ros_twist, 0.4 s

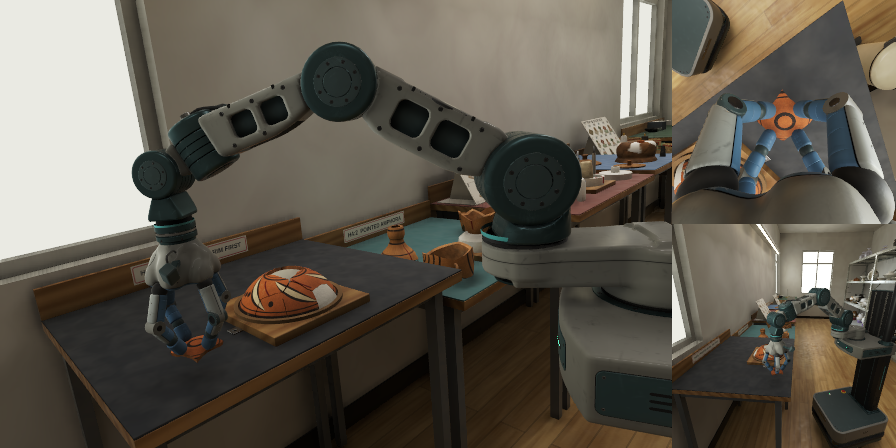R 691 202 63, 0 0 -100, 99 -13 0, 37, tips 0 -28 156, 30 0 156, 0 29 156, -30 0 156. Base. Camera 155 677 371, 47 -85 -22, -88 -46 -11

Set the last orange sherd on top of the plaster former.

twist: {linear: {x: 0.000, y: -0.060, z: 0.021}, angular: {x: 0.01, y: 0.02, z: 0.38}}
gripper: {position: 0.023}
thumb: {thumb_x: 0.000, thumb_y: 0.000, thumb_z: 0.000}
index: {index_x: 0.000, index_y: 0.000, index_z: 0.000}
middle: {middle_x: 0.000, middle_y: 0.000, middle_z: 0.000}
ring: {ring_x: 0.000, ring_y: 0.000, ring_z: 0.000}
cmd_vel: {linear: {x: 0.000, y: 0.000}, angular: {z: 0.000}}
